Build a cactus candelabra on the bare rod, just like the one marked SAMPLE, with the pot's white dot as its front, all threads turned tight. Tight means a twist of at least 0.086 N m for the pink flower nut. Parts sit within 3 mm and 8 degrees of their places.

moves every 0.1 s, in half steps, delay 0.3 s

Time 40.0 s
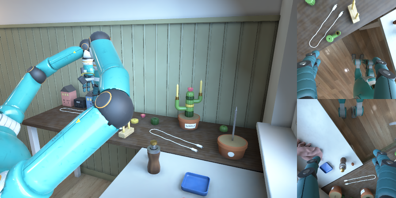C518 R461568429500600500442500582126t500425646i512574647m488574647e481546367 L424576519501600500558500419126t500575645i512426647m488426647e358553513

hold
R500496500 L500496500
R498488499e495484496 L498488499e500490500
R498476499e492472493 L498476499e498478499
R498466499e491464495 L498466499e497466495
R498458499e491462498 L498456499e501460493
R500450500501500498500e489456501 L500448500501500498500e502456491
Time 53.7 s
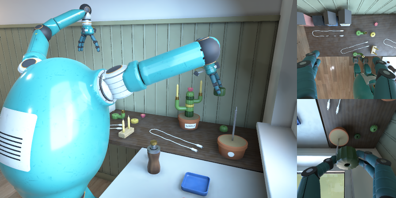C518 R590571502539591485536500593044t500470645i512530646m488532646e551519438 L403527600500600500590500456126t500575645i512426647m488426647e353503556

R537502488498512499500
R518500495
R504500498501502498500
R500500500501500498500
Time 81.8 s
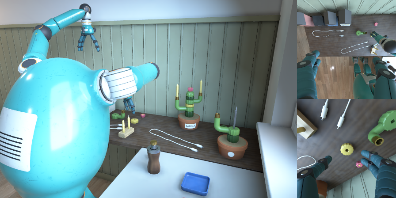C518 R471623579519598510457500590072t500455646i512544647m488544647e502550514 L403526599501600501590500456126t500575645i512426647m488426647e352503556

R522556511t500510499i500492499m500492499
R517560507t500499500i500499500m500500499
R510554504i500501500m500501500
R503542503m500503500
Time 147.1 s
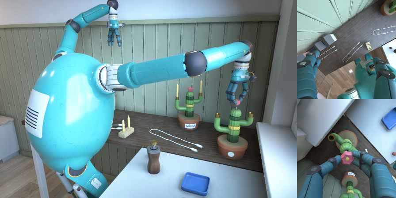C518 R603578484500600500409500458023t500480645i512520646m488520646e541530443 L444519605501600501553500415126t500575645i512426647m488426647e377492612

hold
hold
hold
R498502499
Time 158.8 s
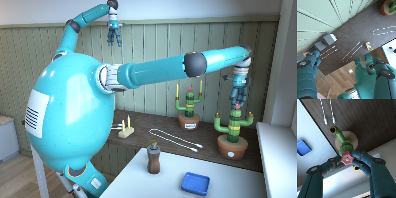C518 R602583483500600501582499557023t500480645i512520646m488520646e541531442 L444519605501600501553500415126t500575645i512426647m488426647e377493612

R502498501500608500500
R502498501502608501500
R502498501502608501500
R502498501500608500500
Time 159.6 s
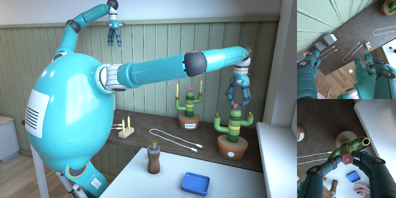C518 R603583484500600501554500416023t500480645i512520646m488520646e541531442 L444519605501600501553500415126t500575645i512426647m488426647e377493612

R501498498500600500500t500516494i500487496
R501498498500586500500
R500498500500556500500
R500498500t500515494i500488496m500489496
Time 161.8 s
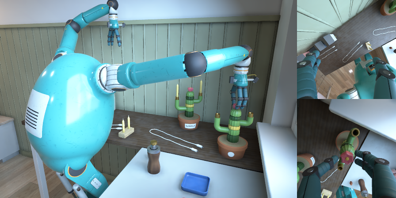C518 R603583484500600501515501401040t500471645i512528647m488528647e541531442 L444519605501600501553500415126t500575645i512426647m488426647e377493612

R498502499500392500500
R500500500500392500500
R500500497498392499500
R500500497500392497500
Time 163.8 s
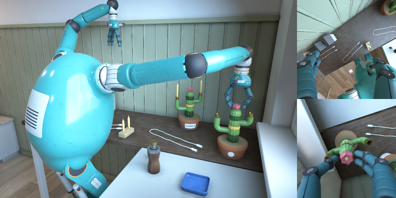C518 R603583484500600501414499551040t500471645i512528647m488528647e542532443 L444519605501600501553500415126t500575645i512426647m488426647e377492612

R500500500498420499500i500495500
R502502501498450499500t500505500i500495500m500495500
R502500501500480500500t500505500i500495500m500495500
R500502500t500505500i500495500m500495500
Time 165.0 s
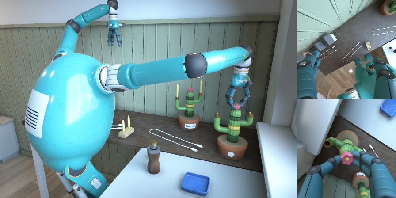C518 R603583484500600500400500492023t500480645i512520646m488520646e542532443 L444519605501600501553500415126t500575645i512426647m488426647e377493612

R500500500502608501500t500517493
R500500500502608501500
R498498499502608501500
R498498499500608500500i500486495m500487496
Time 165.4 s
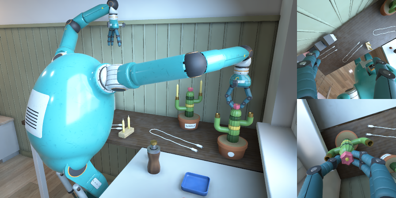C518 R603583484500600500424500565023t500480645i512520646m488520646e541531442 L444519605501600501553500415126t500575645i512426647m488426647e377493612

R500500500500608500500
R500498500502608501500
R500498500502608501500
R500500500502610501500e499490502
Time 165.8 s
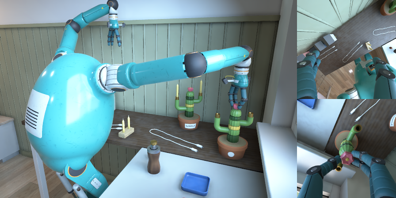C518 R603583483500600501495499600023t500480645i512520646m488520646e541531442 L444519605501600501553500415126t500575645i512426647m488426647e377493612

R500498500500610500500
R500498500500608500500
R500500500500608500500
R500498500502608501500
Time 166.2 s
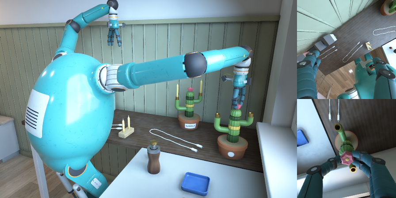C518 R603583483500600501569499573023t500480645i512520646m488520646e541531442 L444519605501600501553500415126t500575645i512426647m488426647e377492612

R500498500502608501500
R502498501500608500500
R502498501500608500500
R500498500502608501500
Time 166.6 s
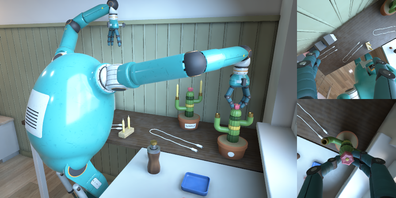C518 R602583484500600501600500501023t500480645i512520646m488520646e541530442 L444519605501600501553500415126t500575645i512426647m488426647e377492612

R500498500502608501500
R502498501500608500500
R502498501500608500500
R500498500502608501500e500494503
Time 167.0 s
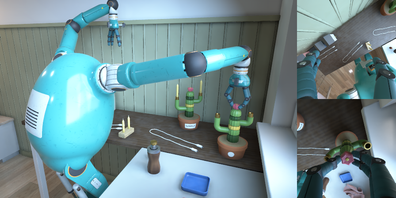C518 R602583484500600501570500429023t500480645i512520646m488520646e541531442 L444519605501600501553500415126t500575645i512426647m488426647e377492612

R501498498502608501500
R501498498500600500500
R500498500500586500500
R500498500500556500500
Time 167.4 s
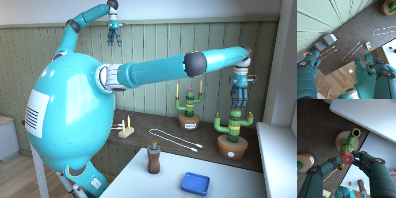C518 R603583484500600501497501400023t500480645i512520646m488520646e541530442 L444519605501600501553500415126t500575645i512426647m488426647e377492612

hold
R500498500500504500500
hold
hold
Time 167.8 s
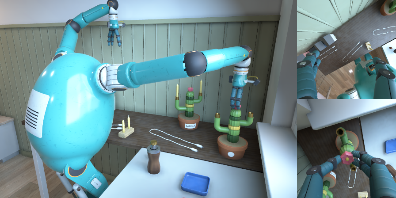C518 R603583484501600500440501420023t500480645i512520646m488520646e541530443 L444519605501600501553500415126t500575645i512426647m488426647e377492612

hold
hold
R500496500t500516494
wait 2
Rt500510497i500492498m500492498
R500496500500502500500t500502500i500499500m500499500
Rt500499500i500501500m500501500
R500498500500498500500t500498500i500502500m500502500
R500498500500494500500t500497499i500503499m500503499
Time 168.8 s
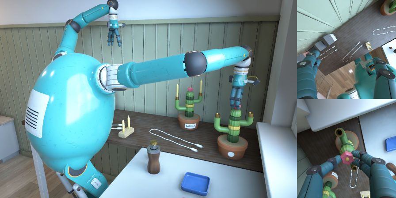C518 R603583484500600500439501421024t500479645i512520647m488520646e541530443 L444519605501600501553500415126t500575645i512426647m488426647e377492612

R498500499500488500500t500494499i500506499m500505499
R497502500500462500500t500494500i500505500m500506500
R499502502500434500500m500504500
R499500502500412500500
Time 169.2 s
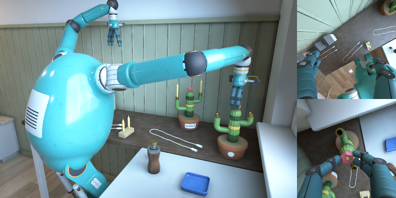C518 R603583484501600500441501419030t500476645i512523646m488523646e541530443 L444519605501600501553500415126t500575645i512426647m488426647e377492612

R498500499500398500500
R498500499498392499500
R498500499498392499500e498496499
R498500499500392500500
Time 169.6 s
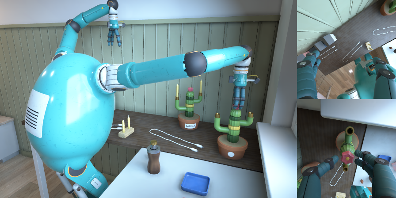C518 R603583484500600501489501401039t500471645i512527647m488528646e541531443 L444519605501600501553500415126t500575645i512426647m488426647e377492612

R498498499500392500500
R498502499498392499500
R500500500500392500500
R500500497500392500500
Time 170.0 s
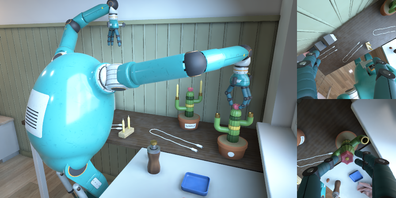C518 R602583484500600501564500424039t500471645i512527647m488528646e541530442 L444519605501600501553500415126t500575645i512426647m488426647e376492612

R501500498500392500500
R501500498498392499500e497496500
R500500500500392500500
R500498500500392500500
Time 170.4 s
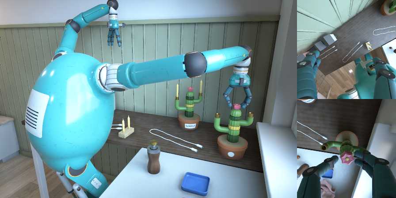C518 R602583484500600501600500493039t500471645i512527647m488528646e541531442 L444519605501600501553500415126t500575645i512426647m488426647e377492612

R501498498501392498500
R501500498498392499500
R501500498498392499500
R503500500500392500500
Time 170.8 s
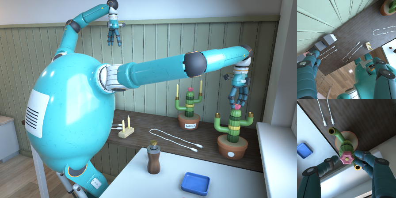C518 R603583484500600500574500567039t500471645i512527647m488528646e541531442 L444519605501600501553500415126t500575645i512426647m488426647e377493612

R503500500500392500500e500498503
R502500501498392499500
R502500501498392499500
R500502500500392500500
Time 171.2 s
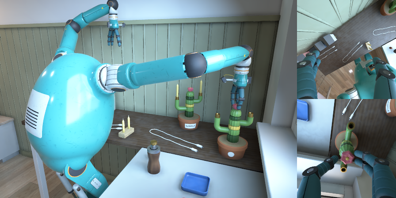C518 R603583483500600501503499600039t500471645i512527647m488528646e541531442 L444519605501600501553500415126t500575645i512426647m488426647e377493612

R502500501500392500500
R500500503498392499500
R500500503498392499500
R499500502500392500500e499494502
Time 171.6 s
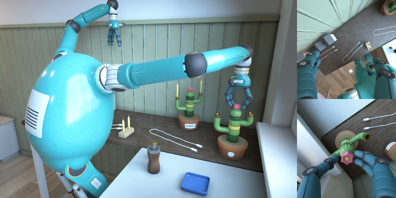C518 R603583483500600501430500571039t500471645i512527647m488528646e541532442 L444519605501600501553500415126t500575645i512426647m488426647e377493612

R499500502500394500500t500504500i500496500m500497500
R500498500501406498500i500495500m500491500
R500502500500424500500t500505500i500495500m500496500
R500500500500456500500t500504500i500495500m500496500
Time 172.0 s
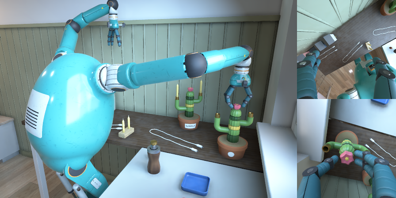C518 R603583484500600500400500499039t500471645i512527647m488528646e542532443 L444519605501600501553500415126t500575645i512426647m488426647e377492612

Rt500504500i500495500m500496500
R500500500t500500501i500499500m500500501
R500502500500506500500t500510497i500493498m500493498
R500502500500534500500t500520492i500485495m500486495
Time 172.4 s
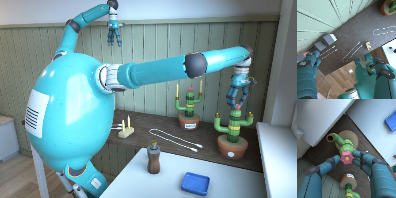C518 R603583484500600501411500455028t500477645i512522647m488522646e542532443 L444519605501600501553500415126t500575645i512426647m488426647e377492612

R500500500500566500500t500524489i500482493m500482493
R500500500500588500500t500521491i500484494m500485495
R501500498500602500500i500483494m500484495
R501498498500608500500
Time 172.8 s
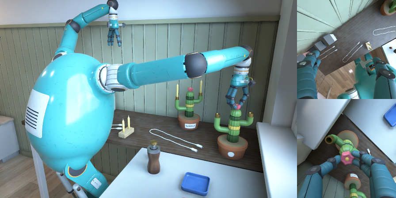C518 R603583484500600501404500471023t500479645i512520646m488520646e542532443 L444519605501600501553500415126t500575645i512426647m488426647e377492612

R500498500502608501500t500520492
R500500500502608501500t500519492i500484494
R498498499500608500500i500484495m500486495e498494499
R498498499500608500500t500518493i500485495
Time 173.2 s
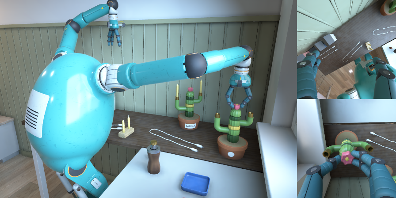C518 R603583484500600500410500544023t500480645i512520646m488519646e542532443 L444519605501600501553500415126t500575645i512426647m488426647e377492612

R498500499500608500500
R498500499502608501500
R500498500502608501500
R500498500502608501500
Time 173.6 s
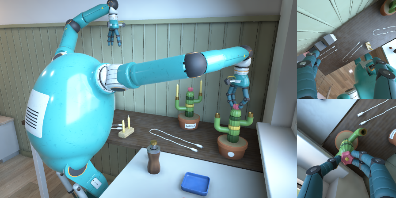C518 R603583483500600501469500595023t500480645i512520646m488519646e541531442 L444519605501600501553500415126t500575645i512426647m488426647e377492612

R498498499500608500500e497490500
R498498499500608500500t500517493i500486495m500487495
R500498500502610501500
R500498500502610501500
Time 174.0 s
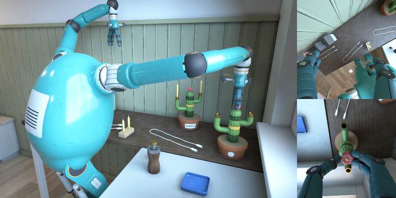C518 R603583483500600501547499588023t500479645i512520646m488519646e541531442 L444519605501600501553500415126t500575645i512426647m488426647e377492612

R499498502500608500500
R499498502500608500500
R500498500502608501500
R500498500502608501500
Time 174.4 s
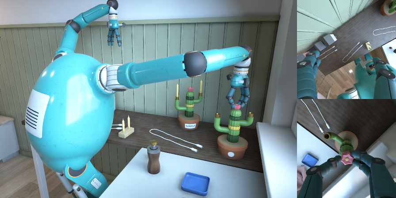C518 R602583484500600501596499526023t500479645i512520646m488519646e541530442 L444519605501600501553500415126t500575645i512426647m488426647e377493612

R500498500502608501500
R500498500500608500500
R500498500499608502500
R502498501500608503500e500496506
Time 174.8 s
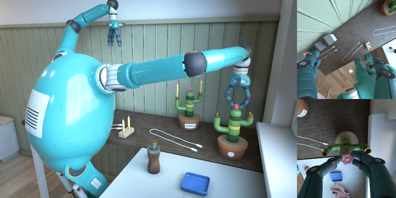C518 R602583484500600501586500449023t500479645i512520646m488519646e541531442 L444519605501600501553500415126t500575645i512426647m488426647e377493612

R502498501502608501500
R500498500500608500500
R500498500500606500500
R500498500500598500500
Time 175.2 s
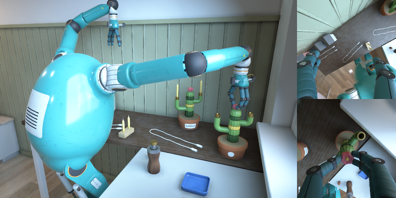C518 R603583484500600500523501403023t500479645i512520646m488519646e541531443 L444519605501600501553500415126t500575645i512426647m488426647e377493612

R500498500500582500500
R500498500500548500500
R500498500502518501500
hold
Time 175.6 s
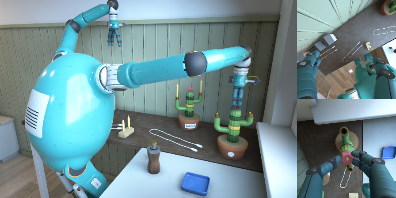C518 R603583484500600500451500413023t500479645i512520646m488519646e541531443 L445519605501600501553500415126t500575645i512426647m488426647e377492612

hold
Rt500514495i500489496m500489496
R500498500500502500500t500505499i500496499m500496499
Rt500499500i500501500m500501500
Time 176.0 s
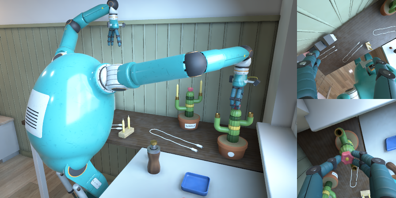C518 R603583484500600501439500421023t500479645i512520646m488519646e541531443 L444519605501600501553500415126t500575645i512426647m488426647e377492612

R499498502500498497500t500498500i500502500m500502500
R499498502500494497500t500497500i500503500m500503500
R500498500500488500500t500496500i500504500m500504500
R500500500500462500500t500495500i500506500m500505500
R500502500500432500500m500505500
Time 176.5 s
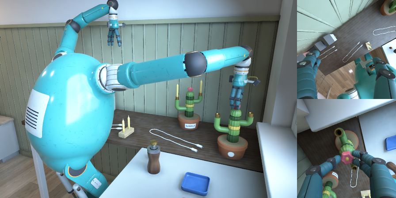C518 R603583484500600500438501421027t500477645i512522647m488521646e541531443 L444519605501600501553500415126t500575645i512426647m488426647e377492612

R498502499500410500500i500503500e499492502
R498500499500398500500
R497498500498394499500t500499500
R498500499498392499500
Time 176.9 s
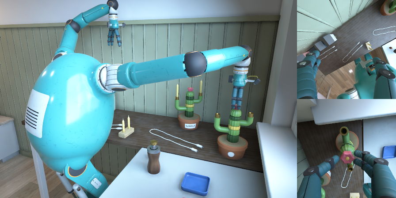C518 R603583484501600501463501407037t500472645i512527647m488526646e541531442 L444519605501600501553500415126t500575645i512426647m488426647e377492612

R498500499500392500500
R498500499500392500500
R498500499498392499500
R500500497498392499500
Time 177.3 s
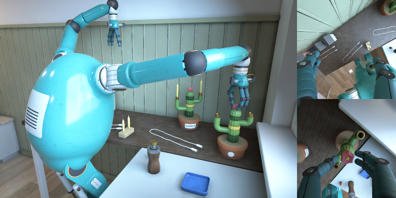C518 R602583484500600500539500408039t500471645i512528647m488528646e541530442 L444519605501600501553500415126t500575645i512426647m488426647e377493612

R501500498500392500500
R501500498500392500500
R501500498500392500500
R501500498500392500500
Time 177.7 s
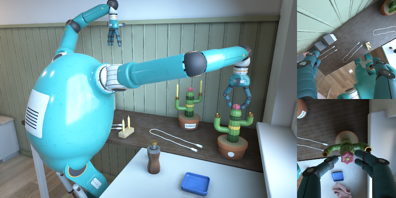C518 R602583484500600500593500464040t500471645i512528647m488528646e541530442 L444519605501600501553500415126t500575645i512426647m488426647e377493612

R501500498498392499500e497494500
R501500498500392497500
R500498500500392500500
R500500500500392500500
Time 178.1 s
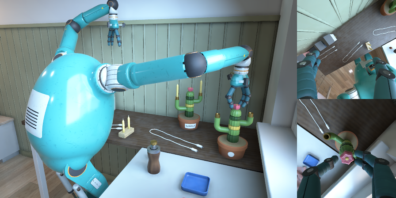C518 R603583484500600501591500542040t500471645i512528647m488528646e541531442 L444519605501600501553500415126t500575645i512426647m488426647e377493612

R503500500500392500500
R503500500498392499500
R502500501498392499500
R500502500498392499500
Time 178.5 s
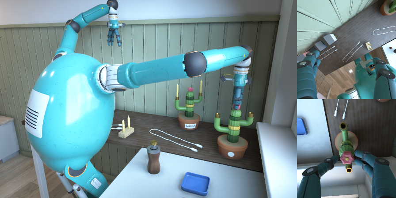C518 R603583484500600501532499595040t500471645i512528647m488528646e541531442 L444519605501600501553500415126t500575645i512426647m488426647e377493612

R502500501500392500500
R502500501500392500500
R500500503500392500500e499496502
R500500503498392499500
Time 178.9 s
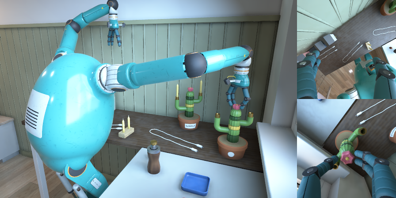C518 R603583483500600500454500589040t500471645i512528647m488528646e541532442 L444519605501600501553500415126t500575645i512426647m488426647e377493612

R500500503500392497500
R499504502500394500500t500504500i500496500m500496500
R500498500500406500500t500505500i500495500
R500498500500424500500i500495500m500496500
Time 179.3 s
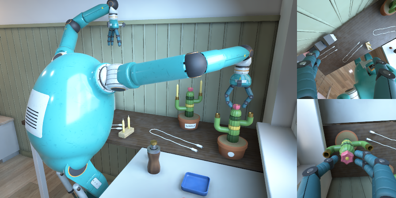C518 R603583484500600501404500529040t500471645i512528647m488528646e541531443 L444519605501600501553500415126t500575645i512426647m488426647e376492612

R500500500500456500500t500505500i500495500m500496500
Rt500505500i500495500m500496500
R500502500498498499500m500496500
Rt500501500i500499500m500501500
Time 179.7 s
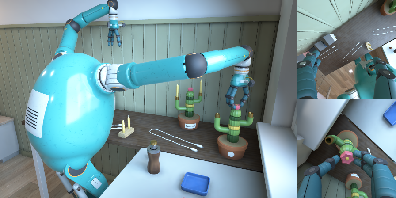C518 R603583484500600501408500461032t500475645i512524647m488525646e542532443 L444519605501600501553500415126t500575645i512426647m488426647e377492612

Rt500510496i500491497m500493498
Rt500519492i500484494m500486495
Rt500523490i500481493m500483494
Rt500521491i500483494m500485495
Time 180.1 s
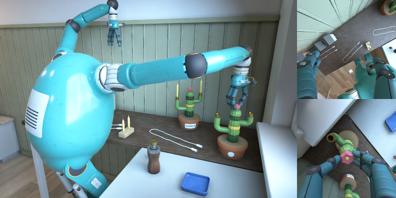C518 R603583484500600500411500455027t500478646i512522647m488522647e542532443 L444519605501600501553500415126t500575645i512426647m488426647e376492612

Rt500521491i500482494m500485495
hold
Ri500483494
hold
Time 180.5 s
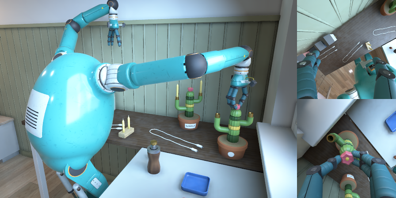C518 R603583484500600500411500455023t500480645i512520646m488520646e542532443 L444519605501600501553500415126t500575645i512426647m488426647e376492612

R500502500
hold
Rt500520492m500486495
hold
R500500500502516501500
R500500500502548501500
R500502500500576500500
R498500499500592500500
R500500497500600500500e496490499
R501500498500602500500
